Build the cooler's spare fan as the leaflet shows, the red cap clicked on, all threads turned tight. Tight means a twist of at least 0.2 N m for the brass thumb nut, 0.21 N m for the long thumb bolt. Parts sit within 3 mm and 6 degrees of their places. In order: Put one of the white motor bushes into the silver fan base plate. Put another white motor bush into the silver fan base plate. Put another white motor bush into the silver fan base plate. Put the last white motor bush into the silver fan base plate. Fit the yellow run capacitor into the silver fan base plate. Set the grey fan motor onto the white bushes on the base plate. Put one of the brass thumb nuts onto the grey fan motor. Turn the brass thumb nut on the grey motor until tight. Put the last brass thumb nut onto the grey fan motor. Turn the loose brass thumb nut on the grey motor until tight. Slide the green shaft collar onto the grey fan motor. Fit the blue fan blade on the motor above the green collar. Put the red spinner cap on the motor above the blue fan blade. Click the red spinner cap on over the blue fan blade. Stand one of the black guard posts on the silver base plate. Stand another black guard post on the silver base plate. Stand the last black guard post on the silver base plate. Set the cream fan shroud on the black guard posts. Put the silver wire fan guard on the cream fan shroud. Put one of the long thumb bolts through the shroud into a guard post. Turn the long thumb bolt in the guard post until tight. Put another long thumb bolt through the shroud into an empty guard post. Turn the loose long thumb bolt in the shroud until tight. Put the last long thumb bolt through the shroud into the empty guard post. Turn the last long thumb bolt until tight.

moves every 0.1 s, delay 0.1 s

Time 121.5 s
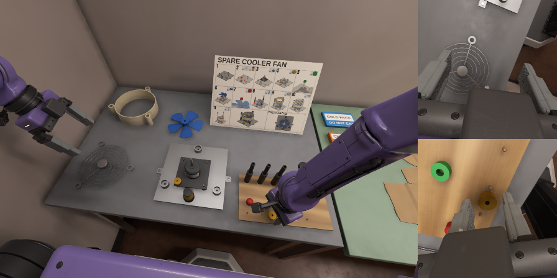C554 R550667287500600499540500408041e566529281 L411607321538593502505500400094e366587247 E508554

R500508500e503509506
Re503504502
hold
R500500500500500500477
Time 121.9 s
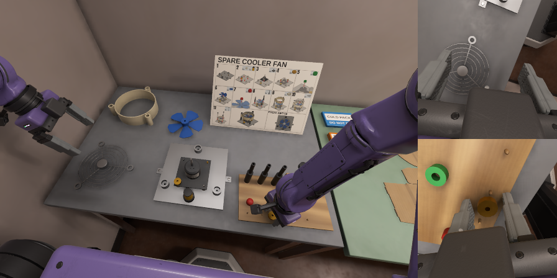C554 R550670287500600499540499408041e565532283 L411607321538593501505500400094e366587246 E508554

hold
hold
hold
hold
R500500500501500500493
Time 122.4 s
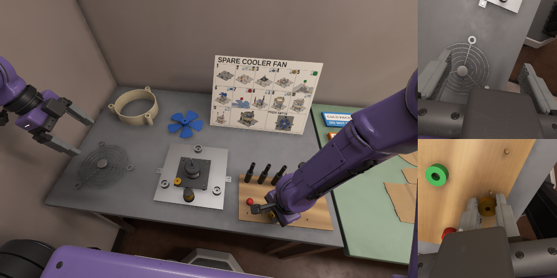C554 R550670287500600499540499408024e565532283 L411607321538593501505500400094e366587247 E508554

R500500500500500500504
hold
R500500500500500500500
hold
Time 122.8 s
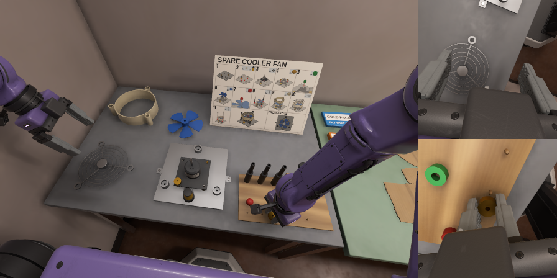C554 R550670287500600499540499408024e564532283 L411607321538593501505500400094e366587246 E508554

hold
hold
hold
hold
R496490503500488500500e500492494
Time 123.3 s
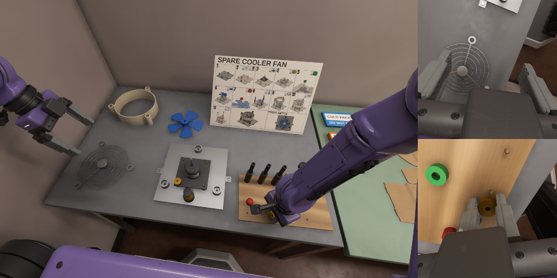C554 R550670287500600500540500408024e565532283 L411607321538593501505500400094e366587247 E508554

R490481506500474500500e512488489
R481477511500456500500e526492489
R473482512500444500500e535504496
R471488515500437500500e531513502
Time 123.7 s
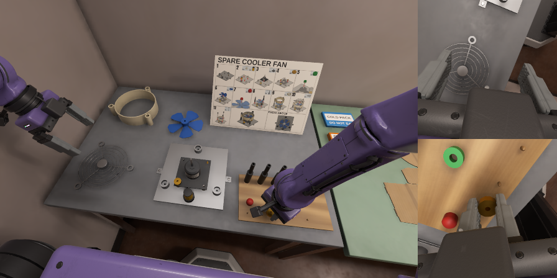C554 R547665289500600500563500422024e569529280 L411607321538593501505500400094e366587246 E508554

R471492515500435500500e524517506
R473494514500435500500e517519508
R473495513500434500500e513520509
R475496513500435500500e511520510
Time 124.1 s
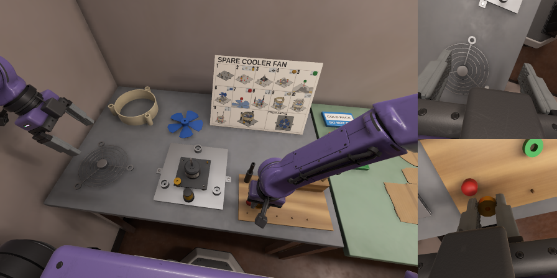C554 R536661294501600500599499490024e578534282 L411607321538593501505500400094e366587246 E508554

R476497513500435500500e509522510
R478497514500435501500e507520509
R478498514500434501500e506521509
R479497515500435501500e505522509
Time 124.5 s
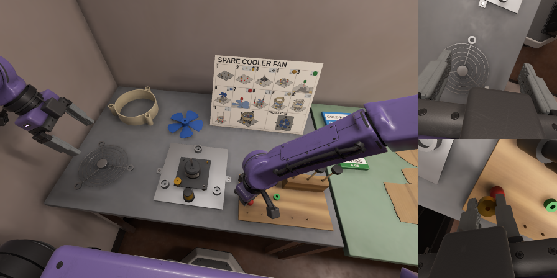C554 R527660299501600500576499565024e581542286 L411607321538593502505500400094e366587247 E508554

R480497514500435500500e503523509
R481497515500435500500e502522509
R481497515501435500500e501522508
R482497516501435500500e500522508
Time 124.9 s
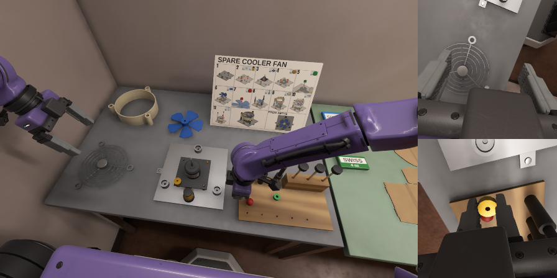C554 R520659304500600500506500600024e583550289 L411607321538593502505500400094e366587247 E508554

R482497517500435501500e499522507
R483497518500435500500e498522507
R483497518500435500500e496523507
R483497519501434500500e496522506
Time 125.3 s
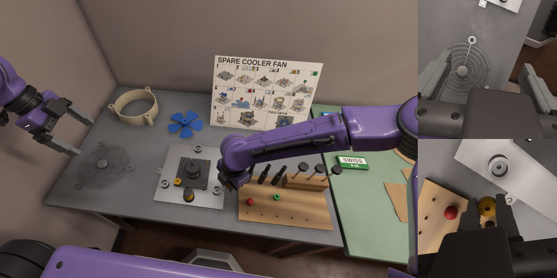C554 R514658310500600500432500573024e582558292 L411607321538593502505500400094e366587246 E508554

R483497520500434501500e494522506
R484497521500435501500e492523506
R485497522500435500500e492521505
R485498524501435500500e489521505
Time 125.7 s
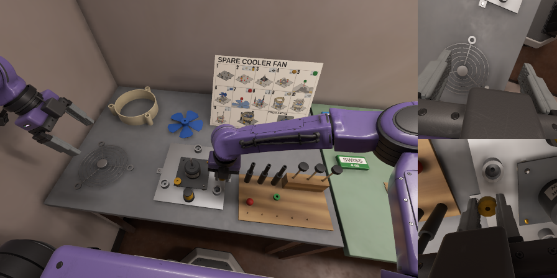C554 R507657317500600499400500501024e580566294 L411607321538593502505500400094e366587246 E508554

R484498525501435500500e487523505
R482497528500435501500e484523504
R481499529500435501500e482529504
R481504530500440500500e477530503
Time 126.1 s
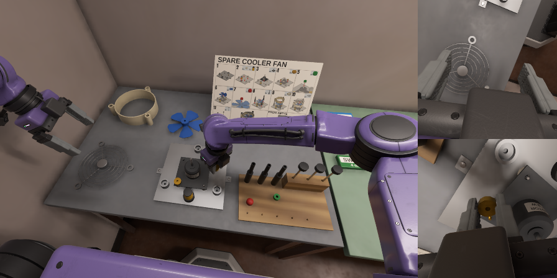C554 R501656326500600500430500429024e575574296 L411607321538593502505500400094e366587246 E508554

R482511527501448500500
R488515519501466500500
R494518509
R499512502
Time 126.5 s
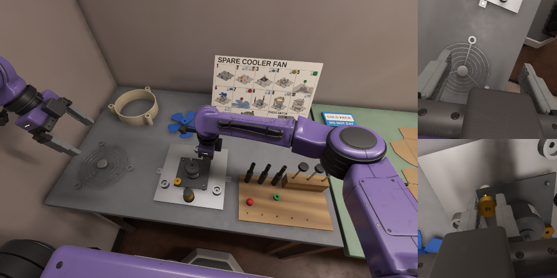C554 R495659335500600499488499401024e567584296 L411607321538593501505500400094e366587246 E508554

hold
hold
hold
hold
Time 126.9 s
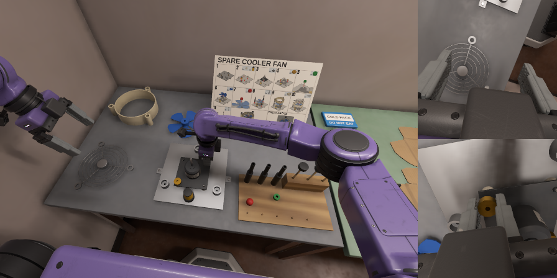C554 R495662336500600500491500400024e566586296 L411607321538593501505500400094e366587246 E508554

R500500499500499500500
R500501499
R500503499
R500505500
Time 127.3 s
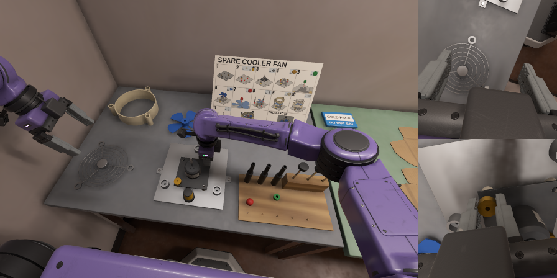C554 R495662336500600500492500400024e566586296 L411607321538593501505500400094e366587246 E508554

R499506500e499507499
R500506500e501510498
R500505500e501509498
hold
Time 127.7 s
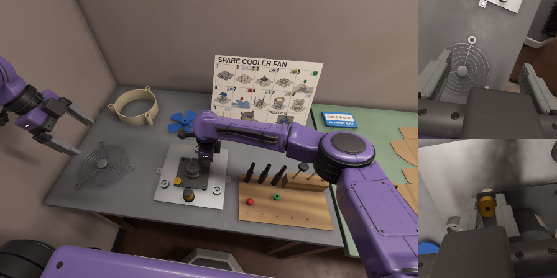C554 R495664336500600500492500400024e566588296 L411607321538593501505500400094e366587246 E508554

hold
hold
hold
R500501500500524500500
R500501500500548500500e499494501
